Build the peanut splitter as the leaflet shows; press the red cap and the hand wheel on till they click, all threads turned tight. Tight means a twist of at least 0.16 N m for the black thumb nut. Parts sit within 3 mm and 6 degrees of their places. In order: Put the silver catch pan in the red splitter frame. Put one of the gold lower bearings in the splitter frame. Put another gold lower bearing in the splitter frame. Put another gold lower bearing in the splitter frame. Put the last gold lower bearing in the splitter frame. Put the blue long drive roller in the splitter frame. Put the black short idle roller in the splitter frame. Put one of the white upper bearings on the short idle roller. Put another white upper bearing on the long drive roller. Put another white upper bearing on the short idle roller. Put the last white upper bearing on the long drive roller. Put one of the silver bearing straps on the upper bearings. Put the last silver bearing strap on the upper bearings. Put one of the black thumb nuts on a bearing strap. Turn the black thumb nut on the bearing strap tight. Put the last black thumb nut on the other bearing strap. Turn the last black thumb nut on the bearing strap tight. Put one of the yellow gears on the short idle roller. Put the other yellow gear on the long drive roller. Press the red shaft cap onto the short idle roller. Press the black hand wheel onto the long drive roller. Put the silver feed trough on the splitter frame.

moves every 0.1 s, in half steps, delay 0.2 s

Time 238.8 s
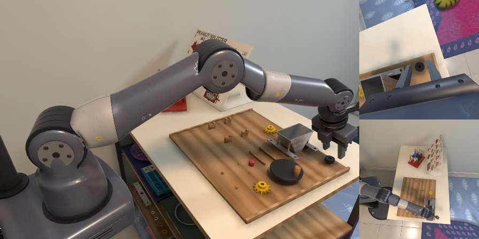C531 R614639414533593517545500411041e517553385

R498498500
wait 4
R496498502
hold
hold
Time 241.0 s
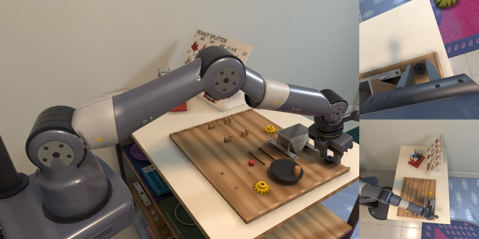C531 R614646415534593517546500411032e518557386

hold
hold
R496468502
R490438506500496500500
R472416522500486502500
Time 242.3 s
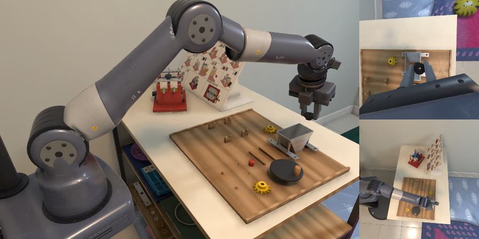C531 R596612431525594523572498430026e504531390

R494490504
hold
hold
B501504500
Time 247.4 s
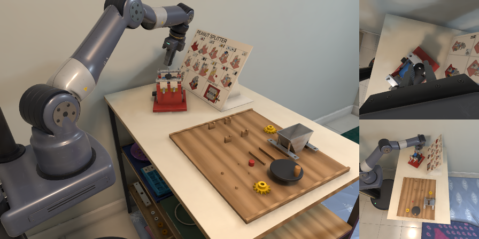C531 R483608547467593518549500587026e457536466

R500498498
hold
R498502498
R496506500
R496508500
hold
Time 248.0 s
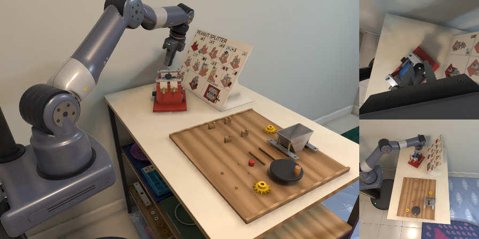C531 R483608547467593518549500587026e457536465

hold
hold
R500498498
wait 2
R498506498
R498514498
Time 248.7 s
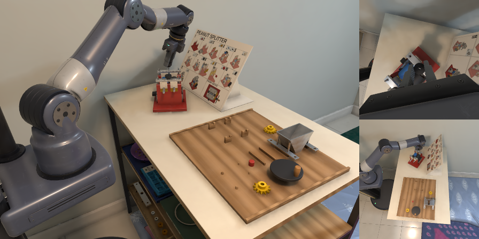C531 R482609547467593518549500587026e457536466

R498518498
R500516496502500502500
hold
R500504498500500500500
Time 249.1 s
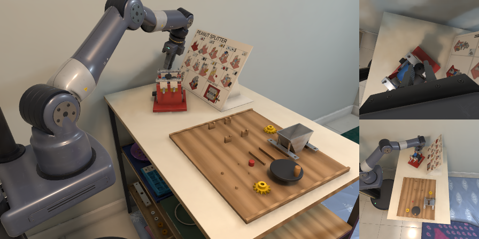C531 R482613547467593518549500587026e457537466

hold
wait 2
R500504498500500500512
hold
hold
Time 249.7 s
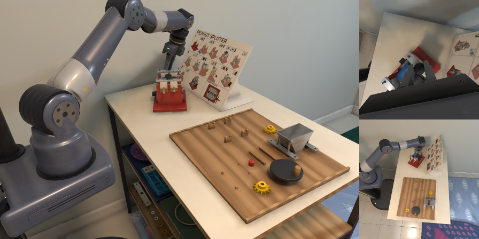C531 R482613547467592518549500587026e457538466

hold
R500496496498500492500
R500498496490500480500
R500498496484500472500
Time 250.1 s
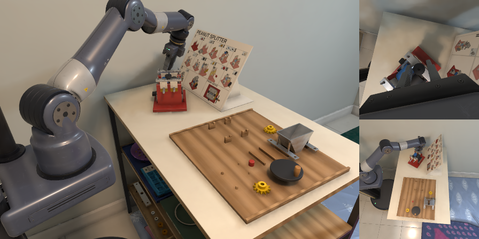C531 R482614547466592518549501587038e457538467

R502498496482500470500
R504498496484500470500
R504498494484500470500
R502496494490480478500
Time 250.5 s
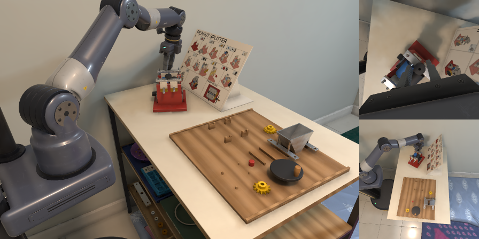C531 R483613547487599507549500587038e451536469

R502496496496444488500
R500498498500420496500
R500500498500414500500
R500498496500412500500
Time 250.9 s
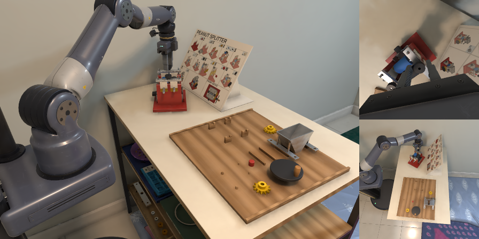C531 R483613546500600500531500595038e448536471

R500498496502412500500
R498498496502412500500
R500498496500412498500
R500498498500432498462
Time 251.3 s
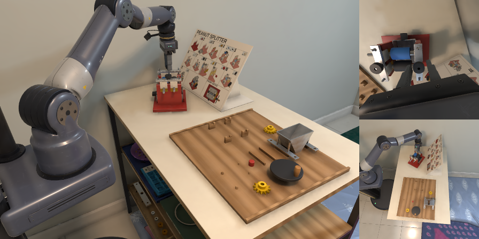C531 R483613546500600500465500594038e448536471

R500498498502468500500
hold
hold
hold
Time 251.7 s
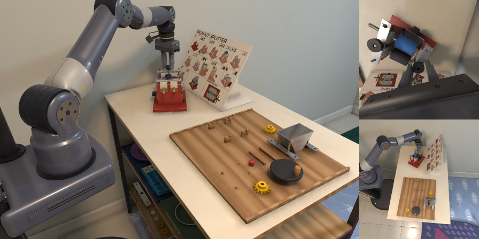C531 R483613546500600500426500567029e448536471

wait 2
R498498498
R498500498500526500500
R498500498500570502500
R498500498500598502500
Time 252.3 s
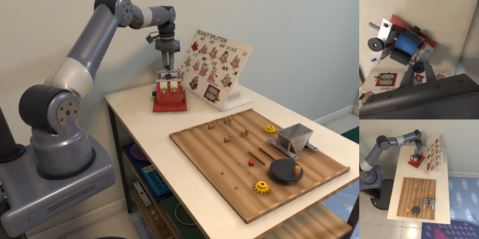C531 R483613546500600500427500568027e448536470

R498500498500608502500
R498500498500608502500
R498500498500608502500
R498500498500608502500
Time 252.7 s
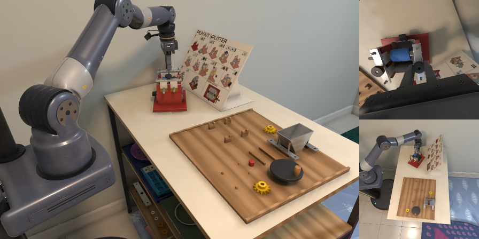C531 R483613546500600500492500600027e448536471

R498500498500608502500
R498500498500608502500
R498500498500606502500
R498500498500608502500
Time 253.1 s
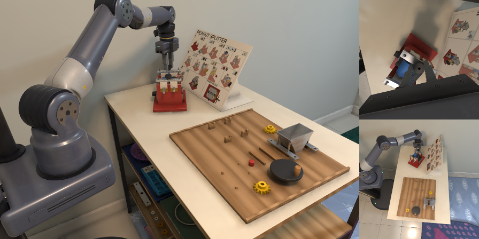C531 R483614546501600500568499574027e448536471

R498500498500610502500
R496500496502608504500
R496500496502608504500
R496500496500608504500
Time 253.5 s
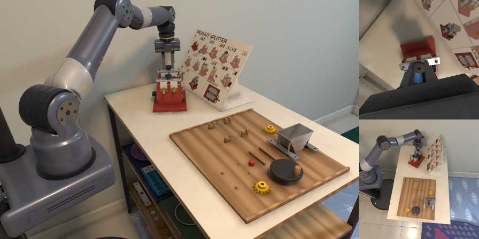C531 R483614546501600500600499500027e448536471

R496500496500606504500
R496500496500608504500
R496500498500610504500
R496500498500608502500
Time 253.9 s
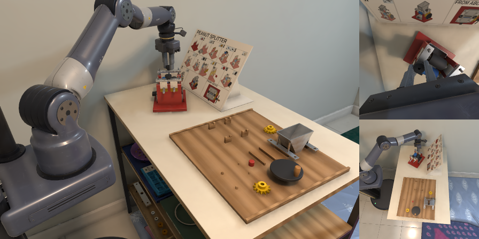C531 R484614546501600500568500427027e448536471

R496500498502608502500
R496500498502608502500
R496500498500610502500
R496500498502608502500
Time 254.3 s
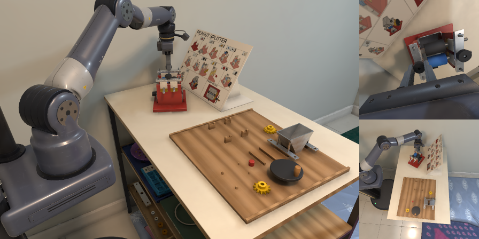C531 R484614546501600500493500400027e448536471

R496500498502608502500
R496500498500608502500
R496500498500608502500
R496500498502608502500
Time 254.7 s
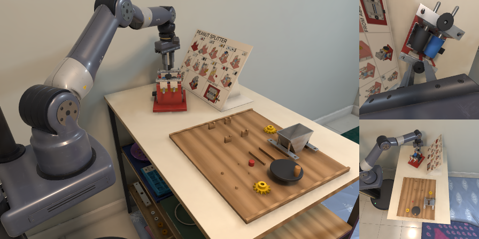C531 R484614546501600500422500438027e448536471

R496500498502608502500
R496500500500582502500
R496500500500540502500
R496500500502510502500
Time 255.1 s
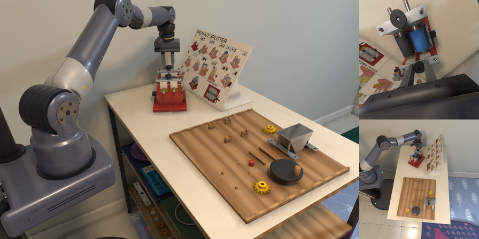C531 R483614546501600500402501518027e448536471

hold
hold
R496500498502498502510
R496500498502498502508
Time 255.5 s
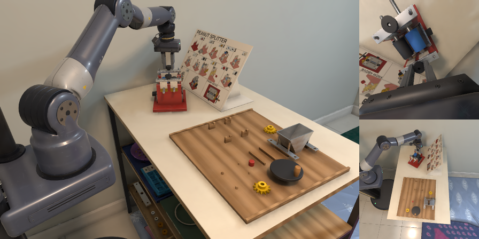C531 R483614546501600500403501523027e448536471

hold
R502496498
R502496498500478500500
R500498496500436500500
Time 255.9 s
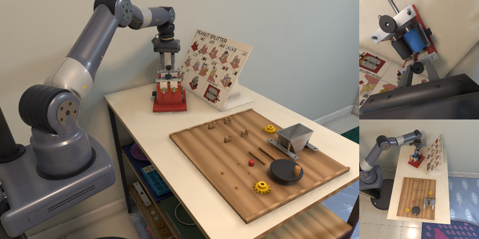C531 R483614546500600501403500522035e448536471

R500498496500406500500
R500498496500400500500
R500498498502400498500
R500498498502398498500
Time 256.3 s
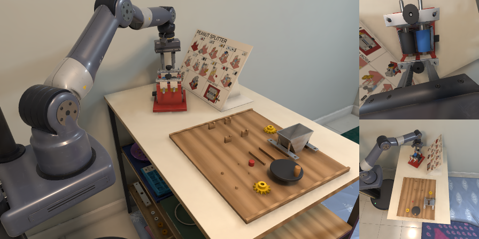C531 R483614546500600500404500471035e448536471

R500496496500396500500
R500498496500398500500
R500498498502400500500
R498496498502398500500
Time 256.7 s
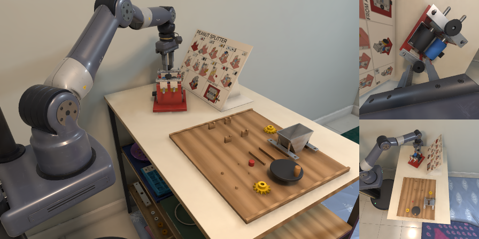C531 R483614546500600500452500412035e448536471

R500496496500398498500
R500498496500398498500
R500498498500400500500
R500498498500400500500
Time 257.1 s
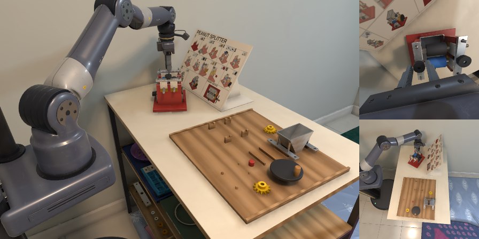C531 R483614546500600500527500404035e448536471

R500498496502400500500
R498498496502398500500
R500498496500398498500
R500498498500398498500
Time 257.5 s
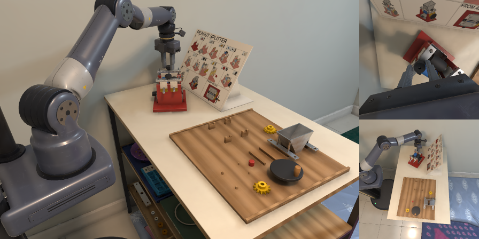C531 R483614546499600500587501450035e448536471

R500498498502398500500
R500498496502398500500
R500498496500400498500
R500496498500398498500
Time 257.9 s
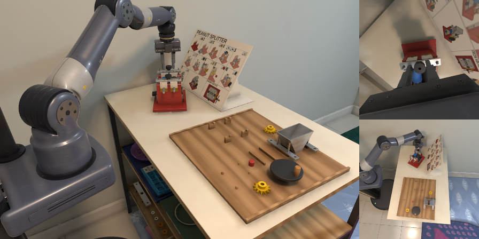C531 R483614546499600500597501526035e448536471

R498498498502398500500
R500498496502398500500
R500496496500398498500
R500496498500400498500
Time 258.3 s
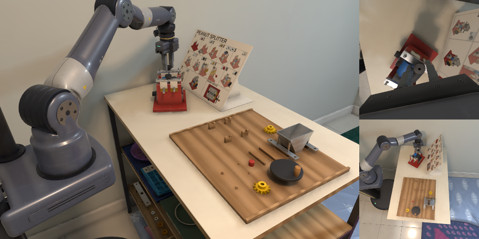C531 R483614546499600500551500586035e448536471

R498498498502422500465
R500500496502462500500
R500498496
hold
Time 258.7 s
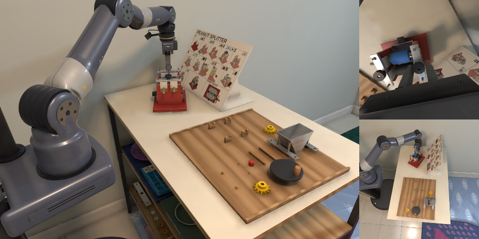C531 R483614546499600500489500599028e448536471

R500498498500524500500
R500498498500566500500
R500498498500594500500
R500498498500600500500
